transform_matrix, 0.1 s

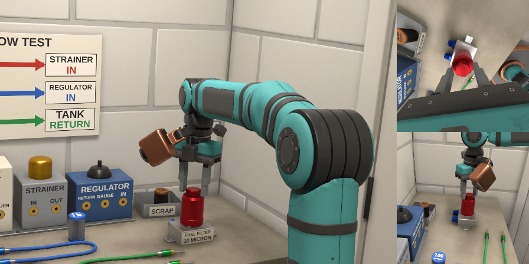R 678 -125 127, 0 0 -100, -85 -53 0, 46. Camera -510 595 580, 83 -51 -22, -51 -86 7
matrix: 0.530 -0.848 0.003 0.678 -0.848 -0.530 0.000 -0.125 0.002 -0.003 -1.000 0.127; gripper: 0.046

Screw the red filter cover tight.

matrix: 0.536 -0.844 0.001 0.678 -0.844 -0.536 -0.001 -0.125 0.001 0.000 -1.000 0.127
